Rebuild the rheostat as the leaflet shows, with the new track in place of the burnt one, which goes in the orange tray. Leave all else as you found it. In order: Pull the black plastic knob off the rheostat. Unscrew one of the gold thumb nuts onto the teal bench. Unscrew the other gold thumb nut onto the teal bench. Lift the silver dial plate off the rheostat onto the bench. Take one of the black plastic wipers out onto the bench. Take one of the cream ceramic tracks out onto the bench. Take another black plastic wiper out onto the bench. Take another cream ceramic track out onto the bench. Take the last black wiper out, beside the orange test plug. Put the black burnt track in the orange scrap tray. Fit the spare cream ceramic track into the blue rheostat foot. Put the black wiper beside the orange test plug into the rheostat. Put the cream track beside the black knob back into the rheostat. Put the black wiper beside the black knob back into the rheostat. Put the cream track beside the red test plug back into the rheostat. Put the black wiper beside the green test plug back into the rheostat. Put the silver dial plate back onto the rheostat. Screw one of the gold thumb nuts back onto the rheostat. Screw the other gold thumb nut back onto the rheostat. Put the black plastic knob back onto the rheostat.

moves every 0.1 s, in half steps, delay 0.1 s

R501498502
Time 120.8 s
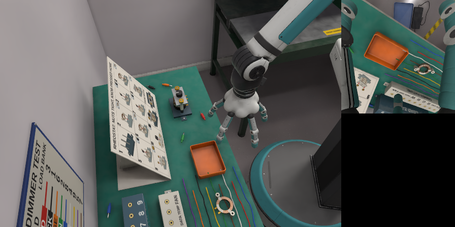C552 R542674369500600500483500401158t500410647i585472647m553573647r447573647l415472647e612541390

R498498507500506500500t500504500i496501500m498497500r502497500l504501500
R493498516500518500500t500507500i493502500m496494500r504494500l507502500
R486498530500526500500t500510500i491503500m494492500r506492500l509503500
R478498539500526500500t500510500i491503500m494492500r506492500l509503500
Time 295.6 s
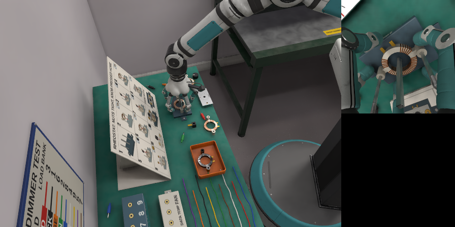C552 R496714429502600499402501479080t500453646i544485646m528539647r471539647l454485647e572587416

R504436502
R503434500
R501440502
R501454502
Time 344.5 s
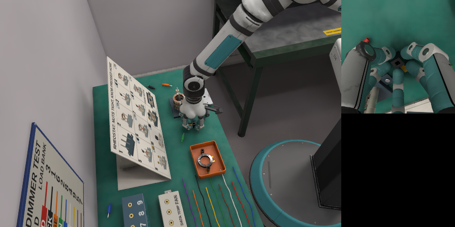C552 R509717402500600500402500479021t500481647i518494647m511515647r489515647l482494647e575576402

Rt500505500i494502500m496495500r503495500l506502500
Rt500505500i494502499m499499499r501499499l506502499
Rt500503498i495501497m496496497r504496497l505501497
Rt500505496i491503494m493492494r507492494l509503494
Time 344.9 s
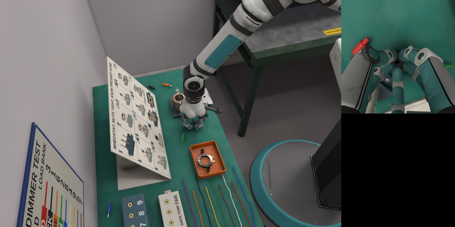C552 R509717402500600500402500479016t500485648i514496648m510513648r490513648l486496648e575576402

Rt500508494i487504491m491487491r509487491l513504491
Rr509488492
R503496503
R503482503i488503493m492489493
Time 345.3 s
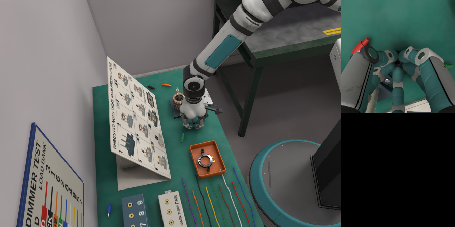C552 R509717402500600500402500479014t500485646i513496647m509512647r491512647l486496647e575576402

R501464502
R501442502r508490493
R499422506
R491414523
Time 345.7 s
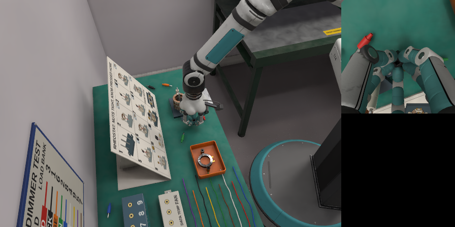C552 R509710403500600500402500479014t500485646i513496646m509512647r491512647l487496646e578572402

R481420544
R469440564
R462462577
R461484578
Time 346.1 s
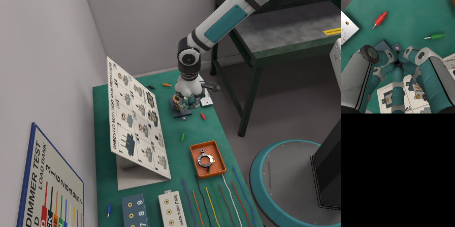C552 R505694411500600500402500479014t500485646i513496646m509512647r491512647l487496646e583565406

R466494572
R473498556
R483498540
R492498522
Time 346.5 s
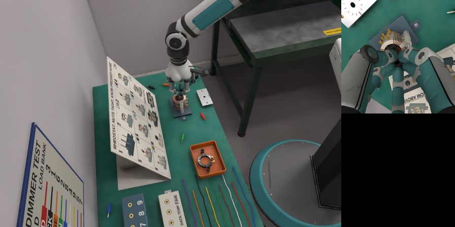C552 R497692426500600499402500479014t500485646i513496646m509512647r491512647l487496646e580570413

Rr507489493l513503493
R503498500501500502500
hold
hold
